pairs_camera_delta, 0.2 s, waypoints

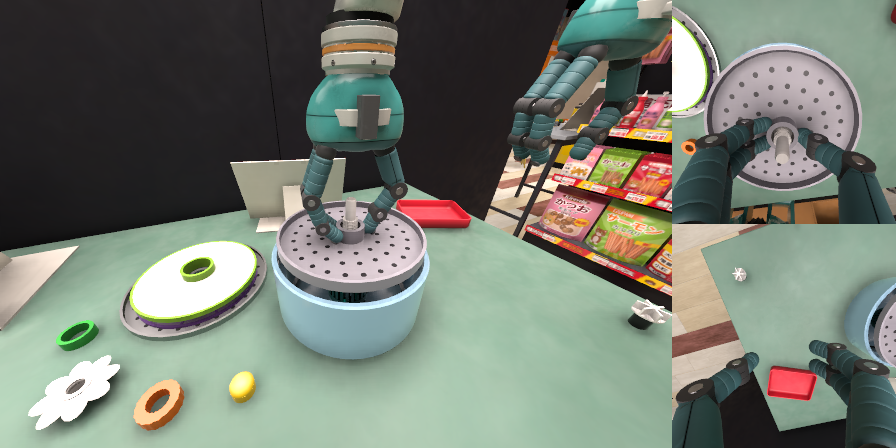R 267 -91 269, 0 86 50, -98 9 -17, 55, tips 0 -36 146, 12 35 147, -12 35 147. L 18 0 264, 0 86 51, 98 -10 16, 25, tips 0 22 145, 12 -21 146, -12 -20 147. Base. Head -11 30. Camera 250, 0 -87 -50

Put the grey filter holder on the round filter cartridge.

R: position x=+0 y=+0 z=+0 grip=+1 thumb thumb_x=+0 thumb_y=+0 thumb_z=+0 index index_x=+0 index_y=+0 index_z=+0 middle middle_x=+0 middle_y=+0 middle_z=+0 | L: position x=+0 y=-31 z=-18 rotation rx=-0.1 ry=-0.1 rz=+0.0 grip=-15 thumb thumb_x=+0 thumb_y=-16 thumb_z=-6 index index_x=+0 index_y=+13 index_z=-4 middle middle_x=+0 middle_y=+14 middle_z=-5 | base forward=+0 left=+0 turn_left=+0.0 | head pan=+0.1 tilt=-0.1
